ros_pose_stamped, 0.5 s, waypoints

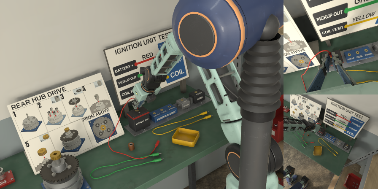R 700 -37 131, 64 0 -77, -1 -100 0, 11. Base. Camera -386 524 861, 77 -41 -49, -53 -84 -12
pose: {position: {x: 0.7004, y: -0.0366, z: 0.1306}, orientation: {x: -0.940, y: 0.005, z: -0.342, w: 0.000}}
gripper: {position: 0.0107}
base: {forward: 0.0000, left: 0.0000, turn_left: 0.000}

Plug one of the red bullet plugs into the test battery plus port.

pose: {position: {x: 0.7004, y: -0.0366, z: 0.1206}, orientation: {x: -0.940, y: 0.004, z: -0.342, w: 0.000}}
gripper: {position: 0.0002}
base: {forward: 0.0000, left: -0.0001, turn_left: 0.000}
